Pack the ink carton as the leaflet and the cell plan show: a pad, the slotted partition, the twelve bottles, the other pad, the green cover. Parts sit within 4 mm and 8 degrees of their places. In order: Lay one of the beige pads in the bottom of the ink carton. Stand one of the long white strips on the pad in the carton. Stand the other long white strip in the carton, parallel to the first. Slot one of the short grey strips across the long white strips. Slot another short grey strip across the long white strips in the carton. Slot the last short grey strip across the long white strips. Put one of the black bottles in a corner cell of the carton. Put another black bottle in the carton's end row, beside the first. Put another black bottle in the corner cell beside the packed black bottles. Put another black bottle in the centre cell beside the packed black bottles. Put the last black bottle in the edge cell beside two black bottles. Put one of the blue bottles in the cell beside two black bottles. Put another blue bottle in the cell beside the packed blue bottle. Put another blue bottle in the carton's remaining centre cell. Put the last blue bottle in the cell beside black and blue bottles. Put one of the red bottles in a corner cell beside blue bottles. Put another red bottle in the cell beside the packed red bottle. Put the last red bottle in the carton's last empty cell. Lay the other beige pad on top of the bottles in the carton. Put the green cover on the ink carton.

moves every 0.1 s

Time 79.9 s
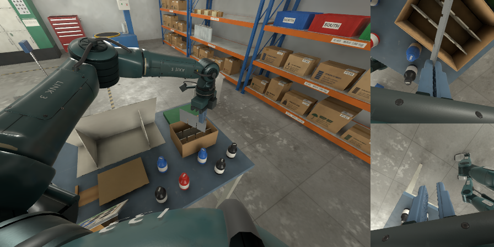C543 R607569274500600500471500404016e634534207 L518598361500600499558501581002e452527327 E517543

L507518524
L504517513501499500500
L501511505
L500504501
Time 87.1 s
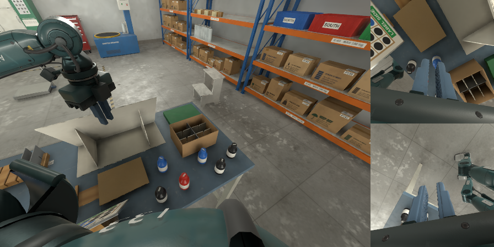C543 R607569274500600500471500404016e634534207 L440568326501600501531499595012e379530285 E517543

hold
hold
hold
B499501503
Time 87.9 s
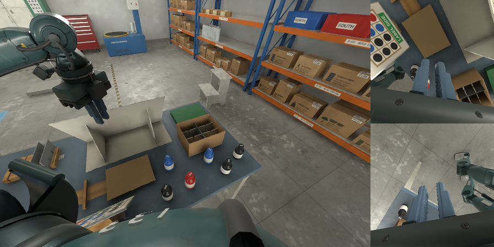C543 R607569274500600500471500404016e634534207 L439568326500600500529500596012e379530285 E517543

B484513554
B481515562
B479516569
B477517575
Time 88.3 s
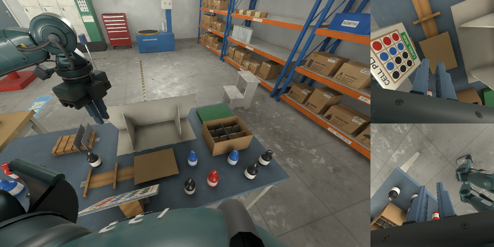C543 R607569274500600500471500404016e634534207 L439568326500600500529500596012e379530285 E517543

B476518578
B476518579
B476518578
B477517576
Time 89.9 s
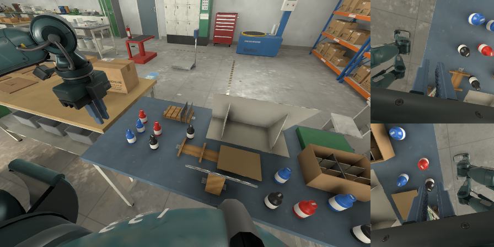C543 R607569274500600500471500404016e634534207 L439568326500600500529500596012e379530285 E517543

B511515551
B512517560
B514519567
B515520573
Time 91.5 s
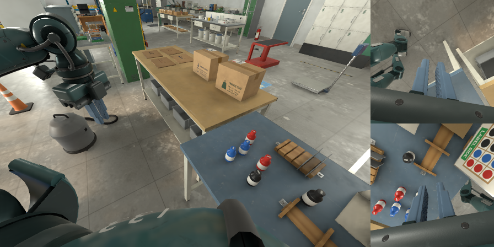C543 R607568274500600500471500404016e634534207 L439568326500600500529500596012e379530284 E517543

hold
hold
hold
hold
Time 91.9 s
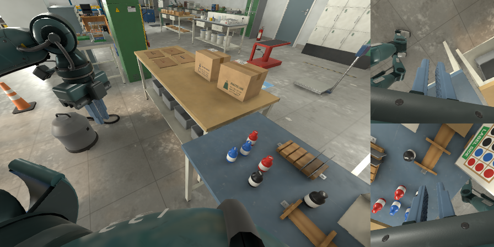C543 R607569274500600500471500404016e634534207 L439568326500600500529500596012e379530285 E517543

hold
E490500
E468500
E443500
E432500
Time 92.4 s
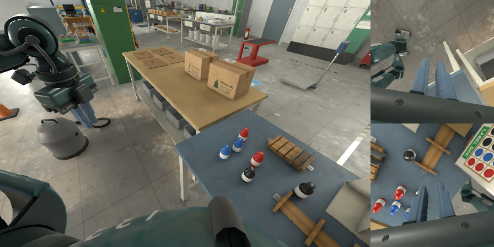C543 R601569285500600500481500402016e636534221 L429568319500600500519500598012e374530272 E511543

E444500
hold
hold
hold
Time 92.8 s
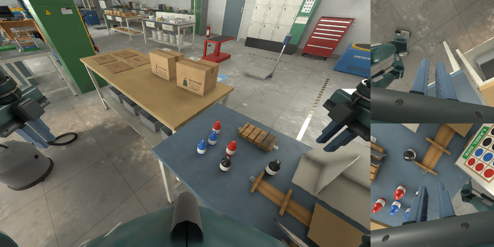C543 R589569303500600500500500400016e634534247 L413568304500600500500500600012e368530247 E500543

hold
hold
hold
R500501501500499500504
R500508509500496500500
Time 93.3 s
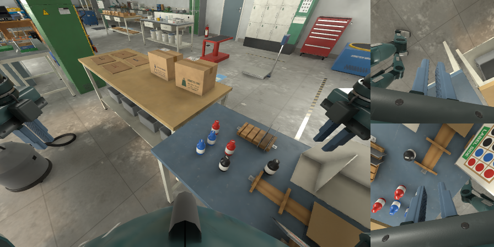C543 R588569304500600500501500400020e634534248 L413568303500600500500500600012e368530246 E500543

R500516519500492500500
R501526531500488500500
R501533539500484500500
R501537544500482500500
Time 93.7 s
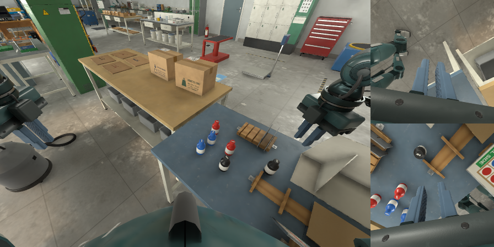C543 R588579316500600500518500402020e632533256 L413568303500600500500500600012e368530246 E500543

R500538545500481500500
R500538545501481500500
R501538546501481500500e483503535
R501538546501481500500
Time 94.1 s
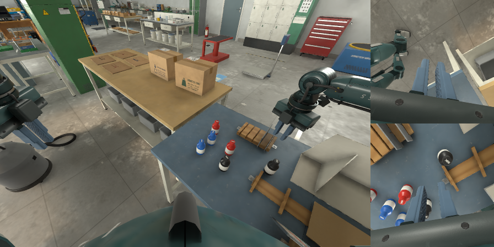C543 R589597338499600499547499412020e626535271 L413568303500600500500500600012e368530246 E500543

R501537546501481499500
R501537544501482499500
R501533541501483500500
R500525531501487500500
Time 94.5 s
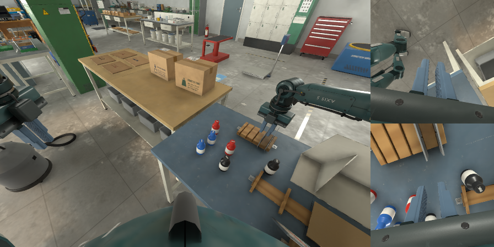C543 R589612356500600499568500427020e616540286 L413568303500600500500500600012e368530246 E500543

R500517521501491500500
R500508511
hold
R500500501
hold
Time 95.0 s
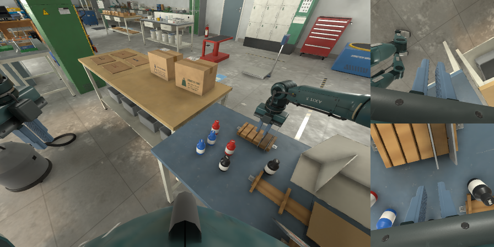C543 R589615360500600500572500430020e611543290 L413568303500600500500500600012e368530246 E500543

R502501501
R509507504
R517513507
R521518508
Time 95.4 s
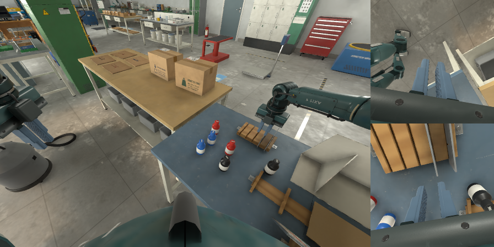C543 R592618361500600500572500430020e610545291 L413568303500600500500500600012e368530246 E500543

R520519508
R513518506
R506517503
R502517501
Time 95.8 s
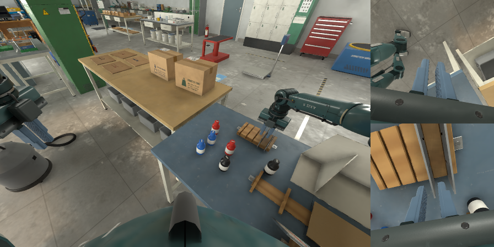C543 R598626364499600500572500430020e608549292 L413568303500600500500500600012e368530246 E500543

R500515500
R499509500
R500503500
hold
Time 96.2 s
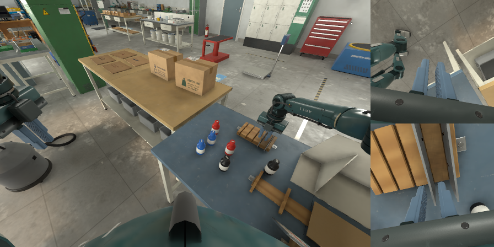C543 R598630364500600500572500430020e607551293 L413568303500600500500500600012e368530246 E500543

R501500499500500499496
hold
R500500500500500500496
hold
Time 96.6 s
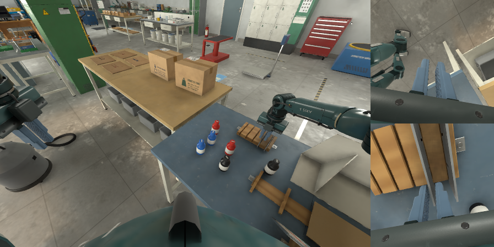C543 R598630364500600500572500430012e607551293 L413568303500600500500500600012e368530246 E500543

R500500500500500500497
hold
R500500500500500500497
hold
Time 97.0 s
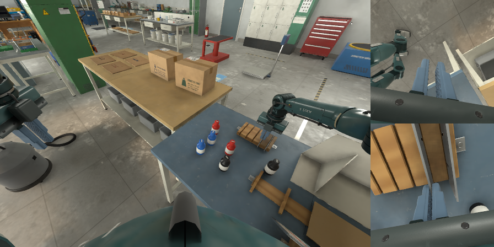C543 R598630364500600500572500430003e607551293 L413568303500600500500500600012e368530246 E500543

R500500500500500500497
hold
hold
R500500500500500500505
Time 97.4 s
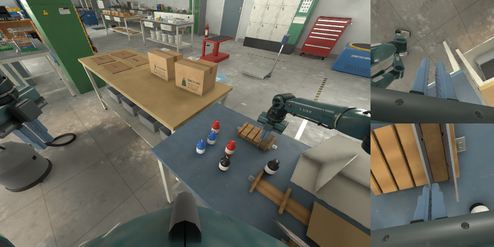C543 R598630364500600500572500430001e607551293 L413568303500600500500500600012e368530246 E500543

hold
R500495500
R500487500
R500478500
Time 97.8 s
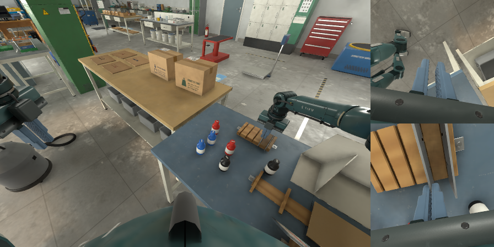C543 R598627364500600500572500430002e608550292 L413568303500600500500500600012e368530246 E500543

R500472500
R500464500
R500454501
R500446501
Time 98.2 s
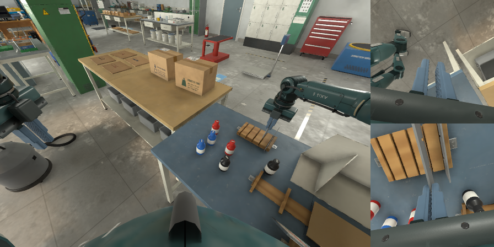C543 R598609364500600501572500430002e611543291 L413568303500600500500500600012e368530246 E500543

R500442501e502473499
R500440501499501500500
R499439500
R499440500
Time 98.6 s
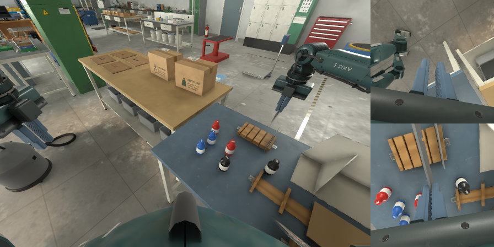C543 R598583364500600500571500430002e611532290 L413567303500600500500500600012e368530246 E500543

R500440501
R500442501
R500444501
R500452501
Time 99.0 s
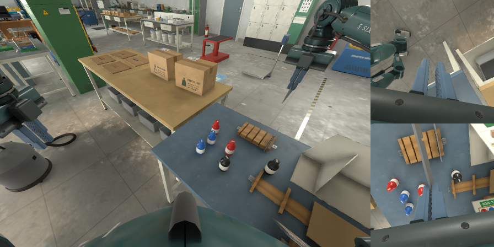C543 R598558364500600500572500430002e607522291 L413567303500600500500500600012e368530246 E500543

R500465500
R500480500
R500492500
hold
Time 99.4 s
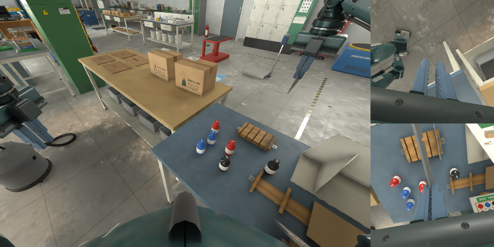C543 R598551364500600500572500430002e604518292 L413567303500600500500500600012e368530246 E500543

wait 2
B500499499
B498496491
B495490476
B492484459
